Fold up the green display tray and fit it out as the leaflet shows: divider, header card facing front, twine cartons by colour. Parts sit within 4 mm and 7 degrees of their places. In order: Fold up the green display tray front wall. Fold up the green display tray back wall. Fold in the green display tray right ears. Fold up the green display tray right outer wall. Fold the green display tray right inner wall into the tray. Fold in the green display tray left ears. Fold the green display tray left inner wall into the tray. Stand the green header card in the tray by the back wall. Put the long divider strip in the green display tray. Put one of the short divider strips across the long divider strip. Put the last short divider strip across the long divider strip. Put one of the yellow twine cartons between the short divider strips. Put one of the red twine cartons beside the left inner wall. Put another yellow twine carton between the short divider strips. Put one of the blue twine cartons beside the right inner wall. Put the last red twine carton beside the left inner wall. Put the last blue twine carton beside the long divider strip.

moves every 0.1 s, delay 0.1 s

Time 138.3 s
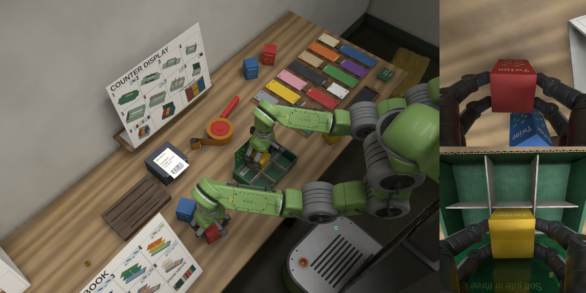C555 R539795442500600499434500425050t518467646i518533646m482533646r482467646e616734436 L493795373500600500415500448051t518534646i518467646m482467646r482534646e571735366

Rt500499500i500501500m500501500r500499500 L506451506500494500500
R502500500t500498500i500502500m500502500r500499500 L512454512500494499500
Rt500498500i500502500m500502500r500498500 L521468523500494499500
Rt500494500i500506500m500506500r500494500 L529483531500494499500
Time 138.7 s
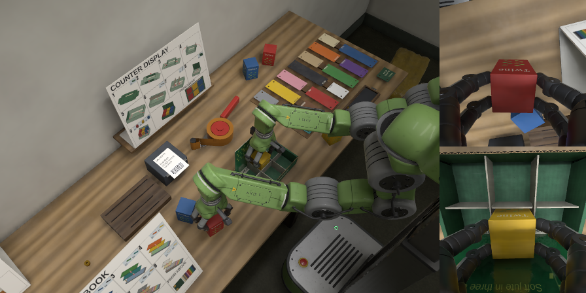C555 R539795442500600499434500425055t518464646i518535646m482535646r482465646e616734436 L496776377499600499420499440050t518533646i518468646m482468646r482533646e574727368

R501497500t500493500i500508500m500508500r500492500 L532494537500494499500
R501494500i500506500m500506500e499498500 L531499539500493499500e517503505
R501486500r500497500e498493500 L529500542500493499500e512504506
R503478500500501500500e498494500 L526499544501494499500e508501507
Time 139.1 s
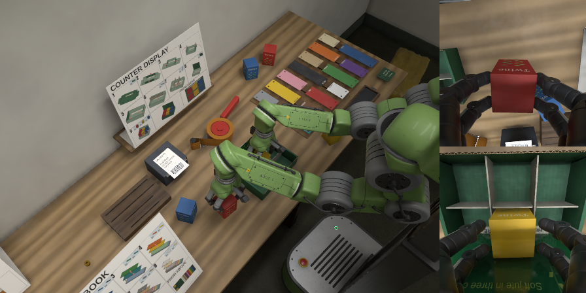C555 R539794442500600499434500425068t518458646i518542646m482542646r482458646e616734436 L507774390499600499425499434050t518533646i518468646m482468646r482533646e581726369

R510470504500503500500e498497500 L523497546501494499500e503500509
R522470508500505500500e503502502 L521497546501494499500e499500511
R535480514500506500500 L522495545500495500500
R545493519500506500500t500498500i500503500m500503500r500497500 L527495543
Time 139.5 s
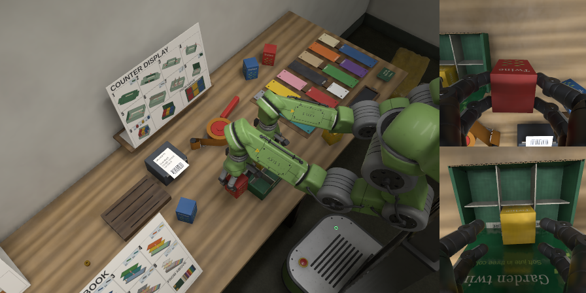C555 R543783443500600499431500428069t518457646i518542646m482542646r482457646e619733436 L516773409500600499431499428050t518533646i518468646m482468646r482533646e583727373

R550501521500505499500t500497500i500504500 L533496539501499500500
R550501521500506499500m500503500 L535498532e508504504
R550502520501506499500 L523499519
R550502520501506499500
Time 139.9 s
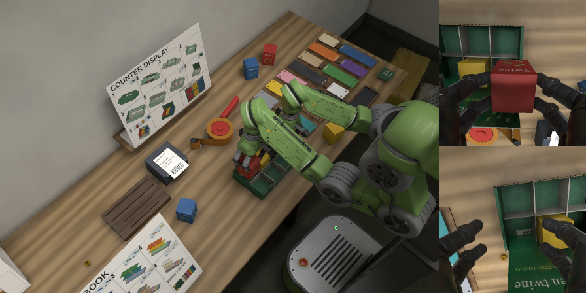C555 R562782452499600499425499434075t518455646i518545646m482545646r482455646e635740438 L529772425500600499433499426050t518533646i518468646m482468646r482533646e585726376

R549502521500506499500 L501499500
R549502521500506498500
R549502520500506498500
R550502520500506499500
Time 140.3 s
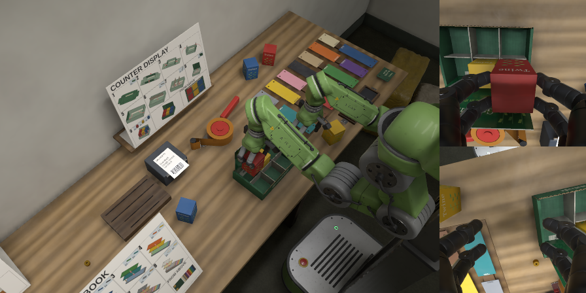C555 R582782460499600499420499441076t518454646i518546646m482546646r482455646e652743437 L531772427500600499433500426050t518533646i518468646m482468646r482533646e586726376

R550502521501506499500
R550502521501506499500
R549502521501506499500
R546502519500505499500
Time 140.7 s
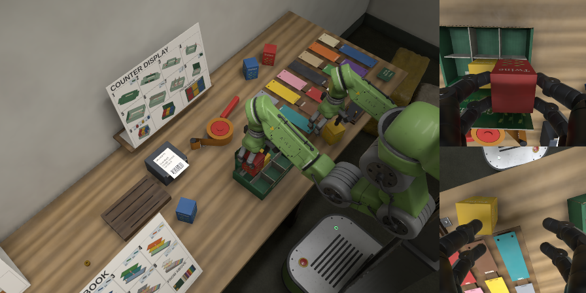C555 R602783469499600500415499448076t518454646i518546646m482546646r482455646e667744433 L531772427500600499433500426050t518533646i518468646m482468646r482533646e586726376

R530502511500503499500
R512501504
hold
hold
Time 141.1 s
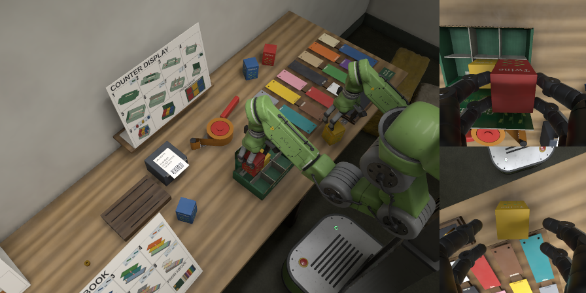C555 R615783474499600499412499452076t518454646i518546646m482546646r482455646e673744429 L531772427500600499433500426050t518533646i518468646m482468646r482533646e585726376

R501500499
hold
R502500498
R502500498
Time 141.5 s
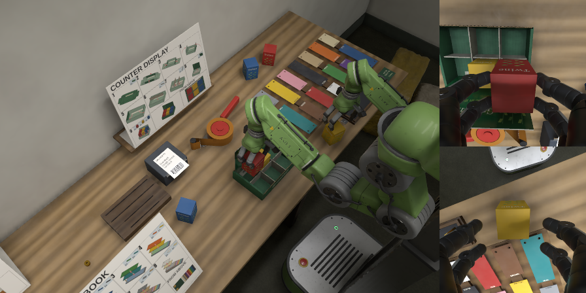C555 R615784474500600500412499452076t518454646i518546646m482546646r482455646e673744429 L531772427500600499433500426050t518533646i518468646m482468646r482533646e586726376

hold
hold
hold
R500513500501501500500t500502500i500498500m500498500r500502500 L495513504500500501500
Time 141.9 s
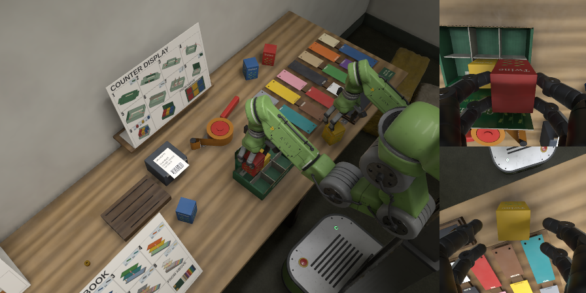C555 R615784474500600500412499452076t518454646i518546646m482546646r482455646e673744429 L531772427500600499433500426050t518533646i518468646m482468646r482533646e585726376

R499525500501501499500t500506500i500491500m500492500r500509500 L490525508
R499528500t500503500i500497500m500497500r500503500 L492526507500499501500
R499522500t500503500i500495500m500495500r500505500 L496520503
R501512499t500509499i500489499m500489499r500511499 L500517499501500500500
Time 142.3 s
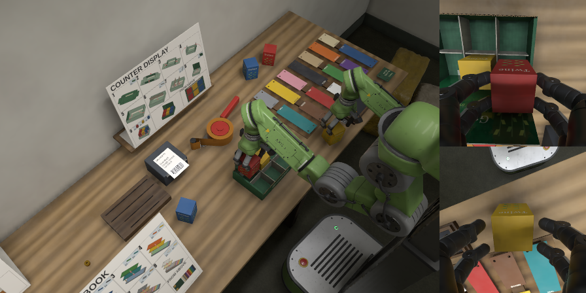C555 R614793474501600500412501452067t518458646i518541646m482541646r482460646e674748429 L528781430500600499433499425050t518533646i518468646m482468646r482533646e583730378

Rt500505500i500495500m500495500r500505500 L500517497503500499500
Rt500509500i500495500m500495500r500505500 L499519494505500496500
Rt500504501i500501501m500501501r500499501 L498519493507500494500
R500500500t500504500 L498516495506500495500
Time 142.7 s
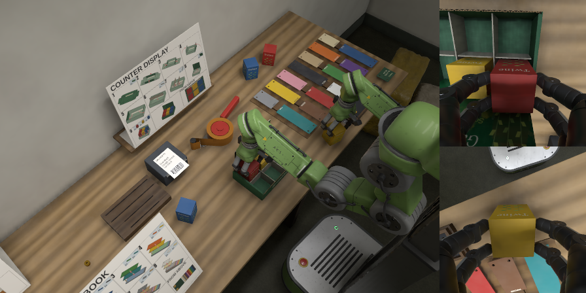C555 R615795474500600500412501453054t518466647i518536646m482536646r482465646e674749428 L527790428505600505434507426050t518533646i518468646m482468646r482533646e583734376

Ri500492499m500492499r500507499 L499512498
Rt500508498i500483497m500484497r500515497 L500508499501500500500
Rt500513497i500476495m500478495r500521495 L501504500t500490498i500515497m500514497r500485497
Ri500479495 L501502499t500497499i500505499m500505499r500495499
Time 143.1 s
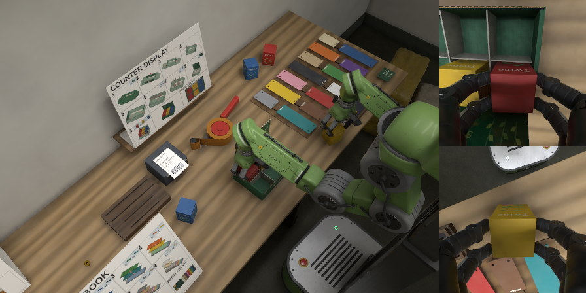C555 R614795474501600500412501453051t518467646i518534646m482533646r482466646e674749428 L526794428507599508434511426050t518533646i518468646m482468646r482533646e583735376

Rt500513497m500481496 Lt500501500i500499500m500499500r500501500
Rm500482496 Lt500501500i500499500m500499500r500501500
Lt500502500i500499500m500499500r500502500
Lt500502500i500498500m500498500r500502500
R501495499 Lt500502500r500502500
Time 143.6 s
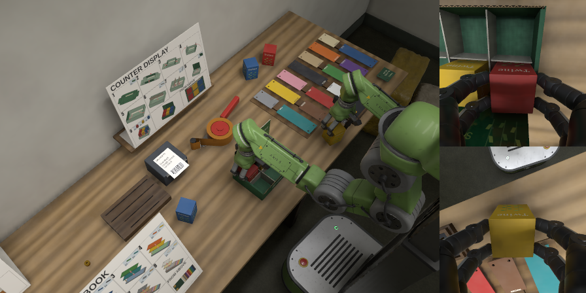C555 R615795474501600500412501453050t518467646i518533646m482533646r482467646e674749428 L526794428507599508434510426054t518535646i518465646m482465646r482535646e583736376

R501476499500498500500 L500500499
R499456498500495500500
R490448493500494501500 L500499498
R480453486500494500500
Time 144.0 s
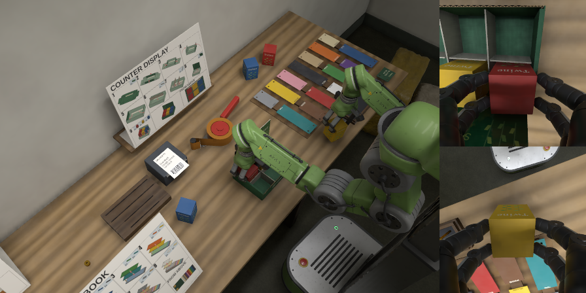C555 R614786474500600501414501450050t518467646i518533646m482533646r482467646e673746429 L526795428507599508434510426057t518537646i518464646m482464646r482537646e583736376

R468468478500494500500 L500497499
R459483472499494500500 L500496499
R455493469499494500500 L500494499
R454498468499494500500 L500492499
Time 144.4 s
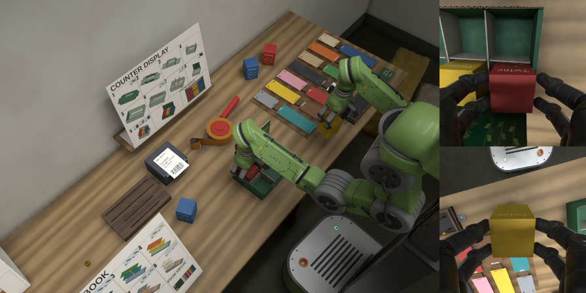C555 R602772466500600501418501442050t518467646i518533646m482533646r482467646e666738433 L526794427507599508434510426058t518537646i518464646m482464646r482537646e583735375

R454500467500494501500 L501487500
R454499467500494501500 L501483499
R454499467499494501500 L496478491
R454499467499495501500 L490477481500499500500i500499500m500499500
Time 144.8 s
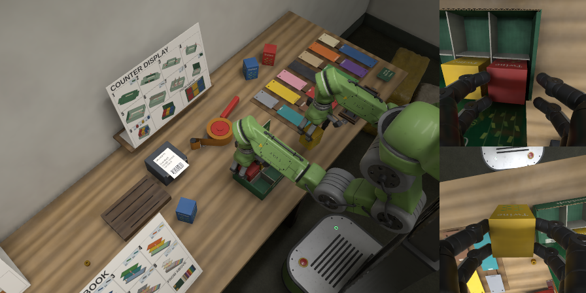C555 R582772453501600501424502435050t518467646i518533646m482533646r482467646e652737435 L526789427506599508434510426058t518537646i518464646m482464646r482537646e583734375

R454499467499495502500 L482489470499495500500
R454499468499494502500 L477504462498491500500t500503500i500496500m500497500r500503500
R453499468500494501500 L472510460497489501500t500508500i500491500m500491500r500509500
R456499470500494501500 L469509463497488501500t500508500
